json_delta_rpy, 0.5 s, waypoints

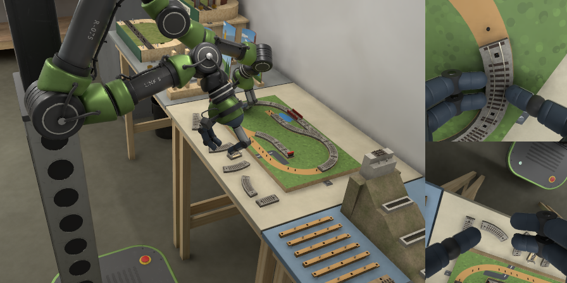R 262 -270 1047, 0 0 -100, -50 87 0, 28, tips 0 -23 129, 12 22 131, -12 22 131. L 575 183 875, -1 2 -100, -35 94 2, 17, tips 0 17 130, 12 -17 131, -12 -16 131. Base. Camera -168 -1045 1663, 38 74 -55, 90 -43 4

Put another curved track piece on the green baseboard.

{"right": {"position": {"x": -0.2, "y": 0.3, "z": 0.1}, "rotation": {"roll": 0.0, "pitch": -0.1, "yaw": 0.0}, "grip": 0.21, "thumb": {"thumb_x": 0.0, "thumb_y": 0.6, "thumb_z": -0.1}, "index": {"index_x": 0.0, "index_y": 0.1, "index_z": -0.1}, "middle": {"middle_x": 0.0, "middle_y": 0.1, "middle_z": -0.1}}, "left": {"position": {"x": 0.1, "y": -0.3, "z": 12.2}, "rotation": {"roll": 0.0, "pitch": 0.0, "yaw": 0.2}, "grip": 0.17, "thumb": {"thumb_x": 0.0, "thumb_y": 3.1, "thumb_z": 0.0}, "index": {"index_x": 0.0, "index_y": -3.0, "index_z": 0.1}, "middle": {"middle_x": 0.0, "middle_y": -3.0, "middle_z": 0.0}}, "base": {"forward": 0.8, "left": -0.2, "turn_left": 0.0}}
